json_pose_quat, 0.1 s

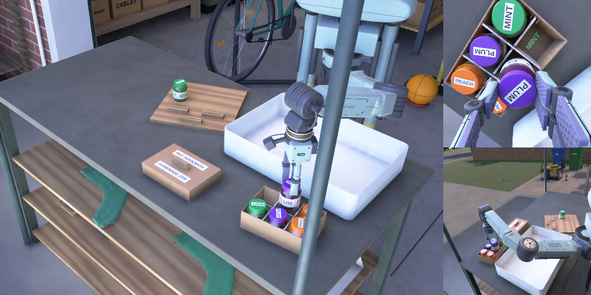R 814 -42 138, 0 0 -100, -92 -38 0, 44. Base. Camera 1828 72 957, -78 -24 -58, -31 95 3
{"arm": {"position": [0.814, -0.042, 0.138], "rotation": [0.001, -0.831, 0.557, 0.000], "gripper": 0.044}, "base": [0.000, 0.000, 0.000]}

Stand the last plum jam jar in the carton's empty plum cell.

{"arm": {"position": [0.814, -0.042, 0.120], "rotation": [0.000, -0.831, 0.557, 0.000], "gripper": 0.036}}
